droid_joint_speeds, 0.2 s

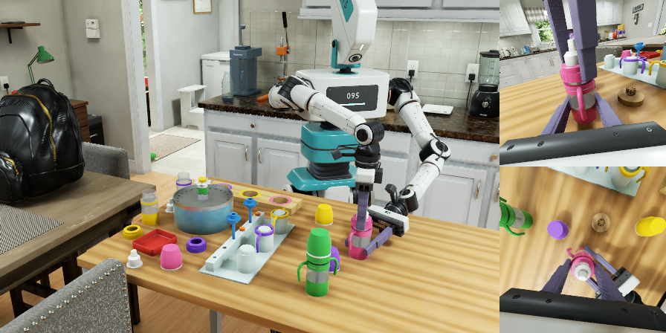R joints 107 12 -129 51 -54 75 148, 611 -167 116, 0 0 -100, -87 49 0, 58. L joints 54 7 -79 58 -47 10 -79, 616 -172 35, 46 -85 -27, -88 -47 0, 56. Torso joints 399. Base. Camera 1735 -760 715, -92 22 -33, 23 97 0

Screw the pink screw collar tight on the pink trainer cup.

[-0.01, -0.01, -0.01, -0.03, 0.01, 0.00, 0.15, 0.44, 0.00, 0.00, 0.00, 0.00, 0.00, 0.00, 0.00, 0.63, 0.000, 0.000, 0.000, 0.00]
